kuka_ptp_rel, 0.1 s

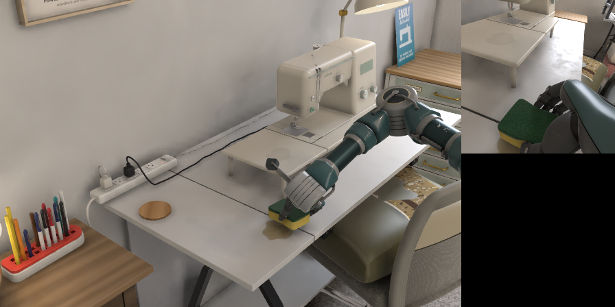R joints 107 72 -126 110 -124 108 0, 434 -484 44, 32 -39 -86, -68 -73 7, 52, tips 16 12 124, 21 80 125, 4 79 125, -13 75 122, -28 75 109. Torso joints 563. Camera 646 705 833, -5 -89 -46, -100 6 -2

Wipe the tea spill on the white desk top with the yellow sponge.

PTP_REL {A1 -0.95, A2 -1.00, A3 0.04, A4 -0.62, A5 0.29, A6 -0.54, A7 0.86}
GRIP(37.2)
